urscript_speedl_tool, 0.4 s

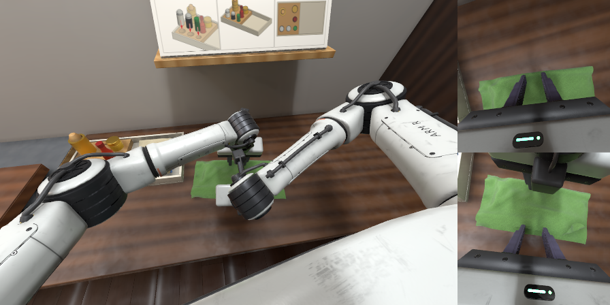R 34 487 251, -1 88 47, 100 0 3, 46. L 32 489 383, 0 94 35, 100 0 1, 41. Base. Head -19 49. Camera 1306, 0 75 66, 100 0 0

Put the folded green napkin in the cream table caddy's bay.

speedl(in_tool([0.000, 0.000, 0.001, 0.00, 0.00, 0.00]), a=5) # right
rq_move(174) # right
speedl(in_tool([-0.001, 0.001, 0.007, 0.00, 0.00, 0.00]), a=5) # left
rq_move(176) # left
set_base([0.000, 0.000, 0.000])
set_head([0.00, 0.00])
